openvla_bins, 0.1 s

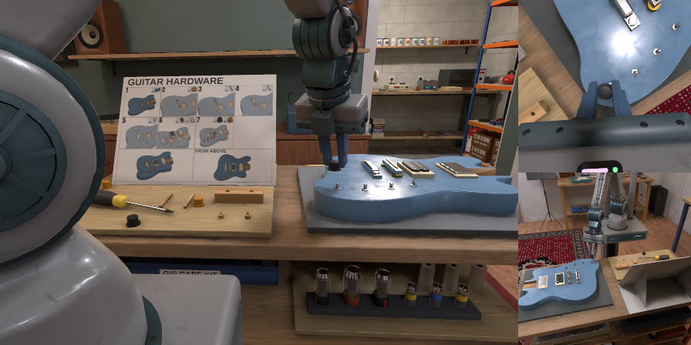R 141 -26 571, 23 78 59, 83 16 -53, 18. Camera 1134, -2 -95 -31

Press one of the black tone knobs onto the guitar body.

129 129 128 129 131 128 29
